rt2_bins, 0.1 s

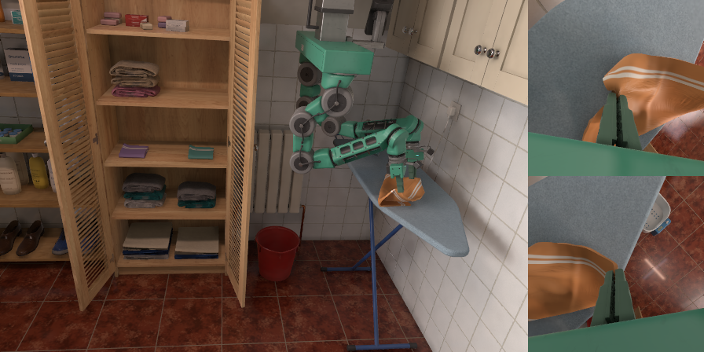R 288 -349 971, 26 -15 -95, -50 -87 0, 2. L 415 -191 951, 9 -35 -93, -86 -49 10, 3. Base. Camera -448 -1680 1705, 11 89 -44, 99 -9 6

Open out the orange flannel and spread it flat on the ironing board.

0 130 128 127 128 128 128 255 131 127 126 128 122 128 255 128 128 128
